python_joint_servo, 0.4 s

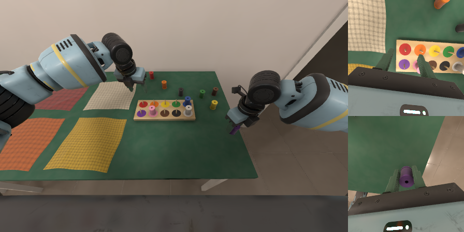R joints 104 53 -78 117 81 -93 38, 455 -243 71, 1 0 -100, 41 -91 0, 30. L joints 115 30 -83 81 76 -84 42, 641 171 120, 26 -3 -97, -15 -99 0, 61. Torso joints 384. Base. Head 0 52. Camera 198 0 479, 62 0 -79, 0 -100 0
right.servo_j([1.807, 0.931, -1.361, 2.044, 1.417, -1.630, 0.671])
right.gripper.move(0.030)
left.servo_j([2.002, 0.532, -1.440, 1.421, 1.320, -1.464, 0.734])
left.gripper.move(0.061)
torso.move(0.384)
base.move(0.000, 0.000, 0.000)
head.move(0.001, 0.906)

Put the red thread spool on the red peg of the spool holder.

right.servo_j([1.854, 0.929, -1.320, 2.051, 1.480, -1.691, 0.679])
right.gripper.move(0.028)
